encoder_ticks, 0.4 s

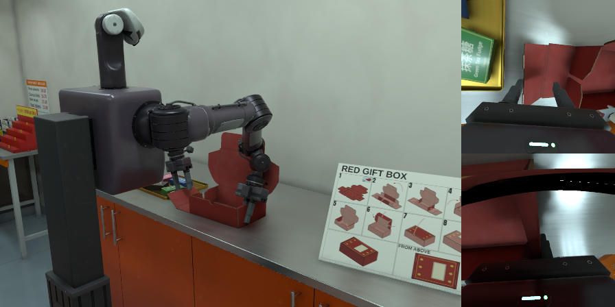R joints 93 5 -131 61 -72 42 139, 473 -101 25, -43 -3 -90, 6 -100 0, 9. L joints 96 57 -114 97 -61 11 134, 487 253 64, 2 -25 -97, 6 -97 25, 62. Torso joints 836. Base. Camera -594 -1089 620, 69 68 -24, 70 -72 -2
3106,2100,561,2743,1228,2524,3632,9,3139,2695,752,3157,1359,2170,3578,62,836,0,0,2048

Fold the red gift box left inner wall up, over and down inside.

3096,2081,545,2713,1215,2562,3612,0,3141,2707,775,3180,1421,2251,3606,60,834,0,0,2048
